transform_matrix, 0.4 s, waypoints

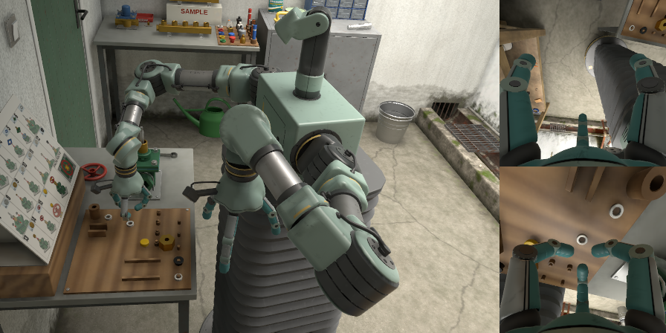R 459 -172 52, 0 0 -100, -30 -95 0, 30, tips 0 -23 133, 20 11 133, -20 11 132. L 278 299 365, 0 0 -100, 50 -87 0, 142, tips 0 82 147, 71 -41 147, -71 -41 147. Base. Camera 487 890 967, -29 -77 -57, -95 29 9
right matrix: 0.955 -0.297 0.000 0.459 -0.297 -0.955 0.001 -0.172 -0.001 -0.001 -1.000 0.052; gripper: 0.030; thumb: 0.000 -0.023 0.133; index: 0.020 0.011 0.133; middle: -0.020 0.011 0.132
left matrix: 0.869 0.496 0.000 0.278 0.496 -0.869 -0.001 0.299 -0.001 0.000 -1.000 0.365; gripper: 0.142; thumb: 0.000 0.082 0.147; index: 0.071 -0.041 0.147; middle: -0.071 -0.041 0.147
base: 0.000 0.000 0.000

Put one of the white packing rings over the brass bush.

right matrix: 0.951 -0.308 0.002 0.462 -0.308 -0.951 0.001 -0.171 0.002 -0.002 -1.000 0.003; index: 0.021 0.011 0.133
left matrix: 0.869 0.496 0.000 0.278 0.496 -0.869 0.000 0.299 0.000 0.000 -1.000 0.366
